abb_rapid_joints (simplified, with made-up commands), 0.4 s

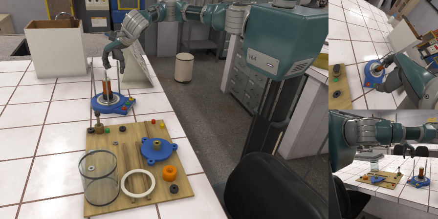R joints 83 70 -83 113 51 -100 101, 507 -367 246, 0 -1 -100, 47 -88 1, 61, tips 15 9 124, 23 85 126, 6 85 125, -10 40 66, -21 39 60. Torso joints 812. Base. Camera 785 510 644, -43 -72 -55, -87 49 4
MoveAbsJ [82.8,70.0,-83.3,112.9,50.8,-100.0,101.2], v10, fine, tool0;
g_MoveTo 60.6;
Set_thumb [15.3,9.1,124.4];
Set_index [23.3,84.6,125.5];
Set_middle [6.1,84.8,125.3];
Set_ring [-9.7,40.2,66.3];
Set_little [-21.5,38.8,60.0];
Set_torso [811.8];
Set_base [0.0,0.0,0.0];

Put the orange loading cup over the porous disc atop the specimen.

MoveAbsJ [79.8,61.8,-86.5,119.7,47.8,-100.1,107.1], v300, fine, tool0;
g_MoveTo 61.2;
Set_thumb [15.4,9.1,124.4];
Set_index [23.3,84.2,125.4];
Set_middle [6.2,85.0,125.3];
Set_ring [-9.7,40.5,66.2];
Set_little [-21.2,38.8,60.2];
